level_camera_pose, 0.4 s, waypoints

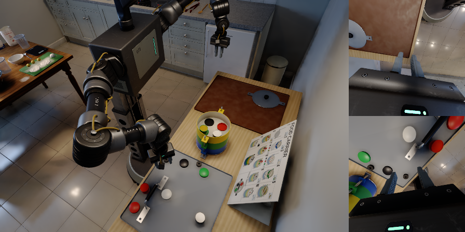R -112 852 461, 0 100 0, -94 0 -33, 55. L 234 721 1150, 0 100 0, -83 0 55, 22. Base. Camera 1013, -5 75 66, 100 7 0
R472713365500600500406500467055 L559680538500600500417500555022 B500500500

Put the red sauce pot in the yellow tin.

R446730350500600500407500464055
